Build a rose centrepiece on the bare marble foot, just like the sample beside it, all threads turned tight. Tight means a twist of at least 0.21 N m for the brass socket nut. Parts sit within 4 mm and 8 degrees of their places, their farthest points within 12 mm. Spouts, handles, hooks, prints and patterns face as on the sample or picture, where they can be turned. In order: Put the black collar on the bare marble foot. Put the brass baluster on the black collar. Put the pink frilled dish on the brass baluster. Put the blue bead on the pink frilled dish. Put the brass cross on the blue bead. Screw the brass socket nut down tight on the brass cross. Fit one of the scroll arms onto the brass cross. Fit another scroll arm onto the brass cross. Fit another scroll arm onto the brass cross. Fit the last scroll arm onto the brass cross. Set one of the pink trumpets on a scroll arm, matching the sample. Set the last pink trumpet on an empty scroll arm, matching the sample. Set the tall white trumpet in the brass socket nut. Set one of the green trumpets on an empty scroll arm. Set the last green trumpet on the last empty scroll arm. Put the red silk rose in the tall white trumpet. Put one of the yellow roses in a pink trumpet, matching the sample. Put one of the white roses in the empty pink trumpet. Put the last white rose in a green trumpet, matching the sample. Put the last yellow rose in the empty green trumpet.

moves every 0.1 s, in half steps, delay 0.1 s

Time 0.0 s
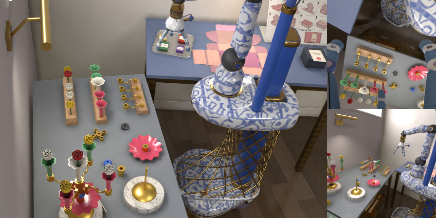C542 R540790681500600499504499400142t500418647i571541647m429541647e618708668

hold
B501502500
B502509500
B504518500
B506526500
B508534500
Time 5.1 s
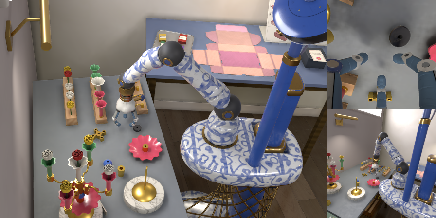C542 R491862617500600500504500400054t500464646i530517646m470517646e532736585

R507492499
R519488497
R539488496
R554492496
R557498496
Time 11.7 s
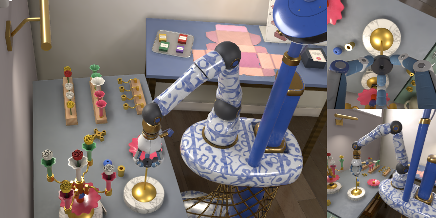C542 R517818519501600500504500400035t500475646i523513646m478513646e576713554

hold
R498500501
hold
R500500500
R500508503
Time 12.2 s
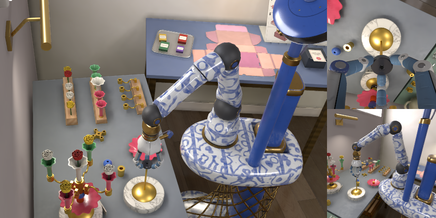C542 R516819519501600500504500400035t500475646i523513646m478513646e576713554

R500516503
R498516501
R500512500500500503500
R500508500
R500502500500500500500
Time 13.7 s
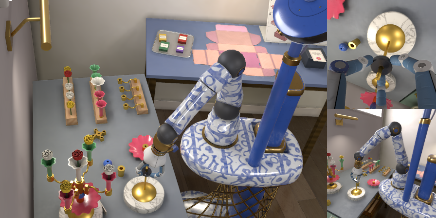C542 R517833520473595515502516401036t500474647i522512645m476513646e581716543

R505548496515500530500m505499498
R503550497514500525500t500503499i500500501
R503554500510500518500
R503552500
R503552500m505500499
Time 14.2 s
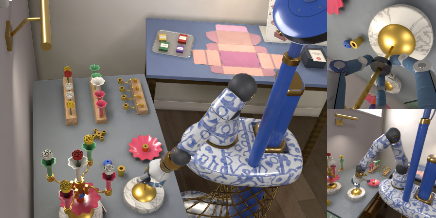C542 R517846520456587523498525403037t500473646i522512645m476512646e589726525

R503550500i499500500
R502538499
R502526499500500500500
hold
hold
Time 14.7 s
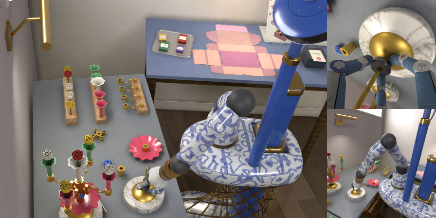C542 R517855520456586524498526403037t500473646i522512645m476513646e588733518

hold
Rt500502499m503500499
Rt500499500m500499500
Ri501501500m499501500
Rt500498500i502501500m499501500
Rt500498500i503502500m498502500
Rt500497500i504502500m498502500
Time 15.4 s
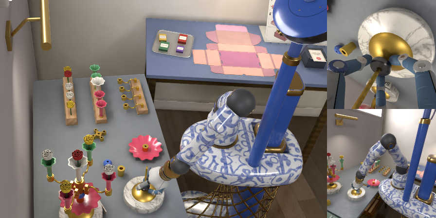C542 R517855520456586524498525403040t500471647i522513645m474513647e588733518

Ri504503501
Ri504502501
Ri504502501
hold
R500502500i504502501
Ri504502501
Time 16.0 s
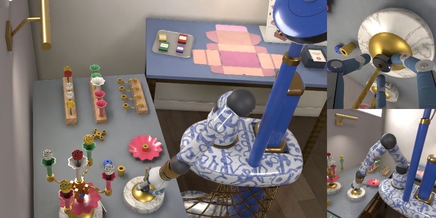C542 R517855520456586524498525403045t500469647i525514645m472515647e588732518

hold
hold
R506488498i505503502
R513476494t500499500i506504502m499501500
R518464490t500498500i502501501
R523458483i499500500
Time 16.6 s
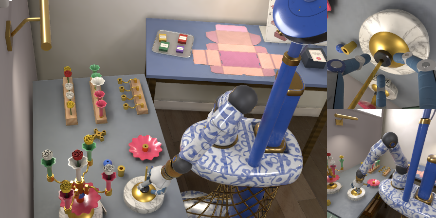C542 R520849518456587523498525403050t500468647i530517647m472515647e591729521

R527462469497500497500m499501500
R528470453496500493500i499500500e508482522
R528482434495500488500
R532490420493500485500m500501500
R529496417490500482500
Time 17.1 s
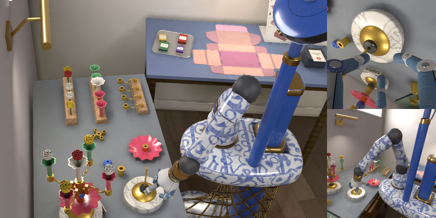C542 R528843503463591520500522402050t500467647i529517647m471516647e591725526

R523500420490500482500
R512502424491500484500
R501504431493500485500
R486504438492500488500
R473502441492500488500
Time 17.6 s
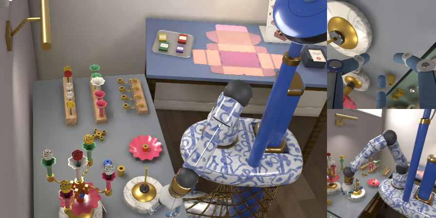C542 R531844483476596514503515401050t500467647i529517647m471517647e583729522

R460502447491500487500
R447504453491500487500
R431504456491500484500
R418506457490500482500
R412510462489500483500
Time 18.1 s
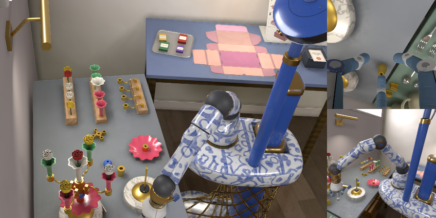C542 R515845469491599507504507400050t500467647i529517647m471517647e566740518

R416516466489500483500
R434524472491500487500
R452532481494498492500
R472532489
R488528495
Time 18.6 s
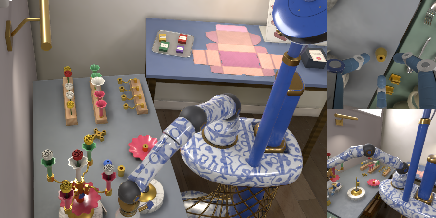C542 R500852462501600501505501400050t500467647i529517647m471517647e550756516

R497516497
R500506500e506502495
hold
hold
R500510500
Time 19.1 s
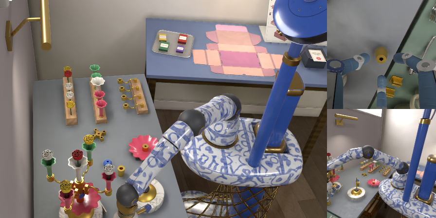C542 R500854462501600500505500400050t500467647i529517647m471517647e550757515

R500524500
R500534500
R500540500
R501536502
R501528502
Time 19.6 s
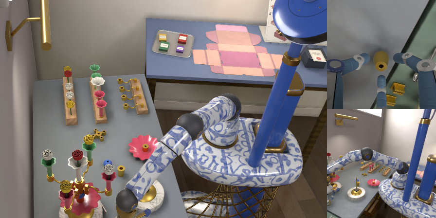C542 R500864462501600501505501400050t500467647i529517647m471517647e549762514

R500514500
hold
hold
Rt500503500i498499500m503498500
Rt500505500i496497500m505497500
Rt500505500
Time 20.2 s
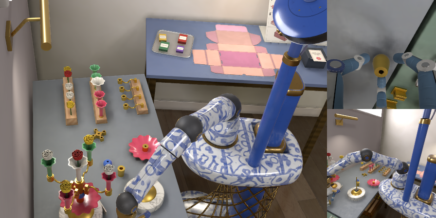C542 R500865462500600500505500400044t500470647i527515647m474515647e548763513

Rt500505500i496497500m505497500
Rt500505500i496498500m505497500
Rt500505500i495498500m505497500
Rt500505500i495498500m505497500
Rt500505500i496498500m505497500
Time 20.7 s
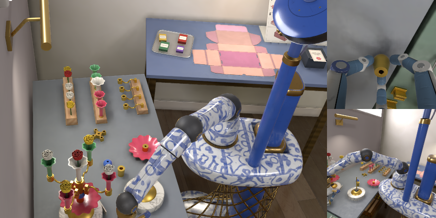C542 R500865462500600500505500400031t500477647i521512647m480512647e548763513

Rt500505500i496497500m502499500
Rt500499500i496497500m500500499
Rt500503498i496498498m505497497
Rt500506497i493496496m510494495
Rt500508497i493496496m510494496
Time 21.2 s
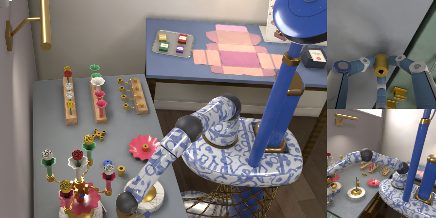C542 R500865462500600500505500400027t500478646i519511647m481511646e548763513

hold
hold
R500486503
R501470504m508494497
R505452515
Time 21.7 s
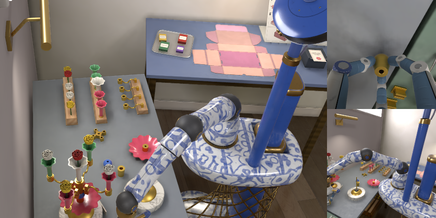C542 R500862462500600500505500400027t500479646i519511646m482511647e549761514

R509438529
R515428548t500507497i492495496m509494495
R519426563t500508497i491494496m510493495
R521428571t500509496i490494495m511493494
R521430577
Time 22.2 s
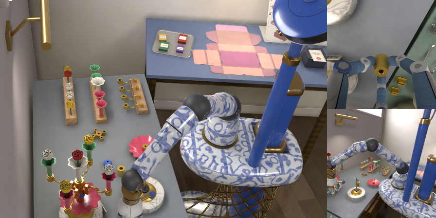C542 R504842478500600500505500400026t500479646i519511646m482510647e555740525

R521432577
R522432578e538434554
R522432578
R524432577
R522432578
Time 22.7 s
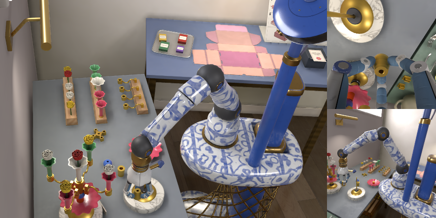C542 R510826497500600499505499400026t500479646i519511646m483511646e565722541

R522434578
R521438577
R520448573
R515468561
R512490545
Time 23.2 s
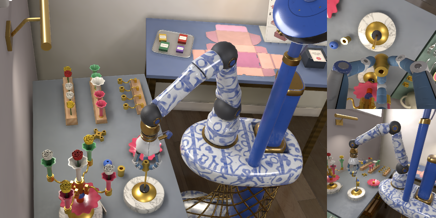C542 R516812516500600499505499400026t500479646i519511646m483511646e575712558

R506510526
R502520512
R500514503
Ri489494495m510492495
hold
